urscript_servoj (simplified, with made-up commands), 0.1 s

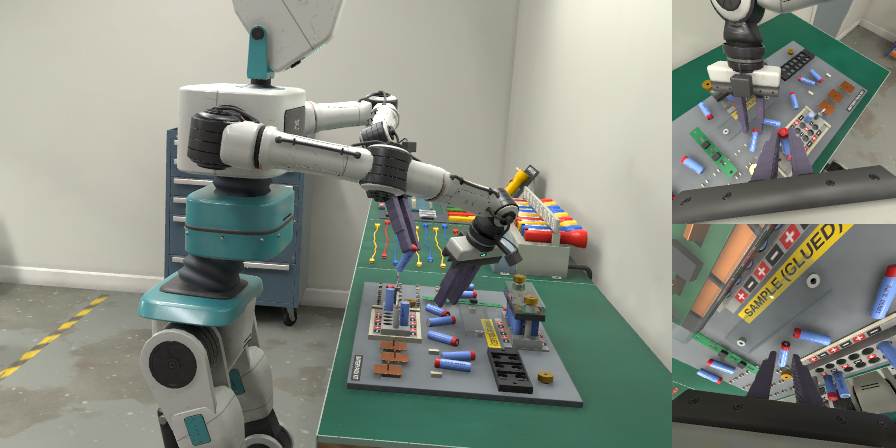R joints 84 -4 -108 43 131 -75 83, 481 84 57, -35 36 -87, -72 -69 0, 29. L joints 98 48 -102 137 64 -58 65, 395 56 172, 38 -41 -83, -57 -81 14, 17. Torso joints 376. Base. Camera 495 -1704 554, -14 97 -19, 99 16 5
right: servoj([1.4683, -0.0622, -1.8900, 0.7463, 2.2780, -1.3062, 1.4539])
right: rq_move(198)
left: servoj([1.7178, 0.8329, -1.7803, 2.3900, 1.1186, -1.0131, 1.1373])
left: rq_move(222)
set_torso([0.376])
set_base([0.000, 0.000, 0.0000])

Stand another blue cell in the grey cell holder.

right: servoj([1.4682, -0.0626, -1.8897, 0.7455, 2.2783, -1.3067, 1.4536])
left: servoj([1.6185, 0.7306, -1.7795, 2.4255, 0.8136, -1.0222, 1.2812])
left: rq_move(255)
